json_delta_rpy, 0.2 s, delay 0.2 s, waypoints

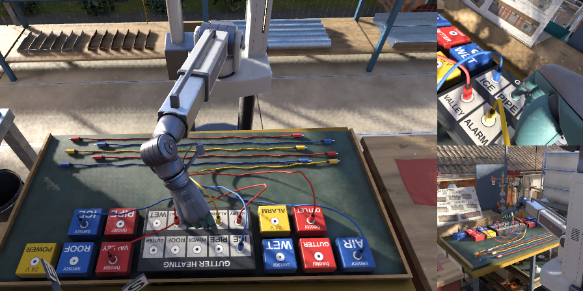R 754 -66 98, -8 32 -95, 95 32 3, 44, tips 15 4 122, 15 91 121, 7 36 86, -8 31 78, -19 33 72. Base. Camera 1138 -63 849, -64 4 -77, 6 100 0

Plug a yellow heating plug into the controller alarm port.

{"arm": {"position": {"x": 15.4, "y": -51.5, "z": 70.2}, "rotation": {"roll": 0.1, "pitch": 0.0, "yaw": 0.2}, "grip": 0.47, "thumb": {"thumb_x": -0.2, "thumb_y": 0.3, "thumb_z": 0.2}, "index": {"index_x": 0.3, "index_y": -0.9, "index_z": 0.0}, "middle": {"middle_x": -0.1, "middle_y": -0.3, "middle_z": -0.6}, "ring": {"ring_x": -0.1, "ring_y": 0.1, "ring_z": 0.3}, "little": {"little_x": 1.0, "little_y": 0.0, "little_z": -1.0}}, "base": {"forward": -0.3, "left": 0.0, "turn_left": 0.0}}
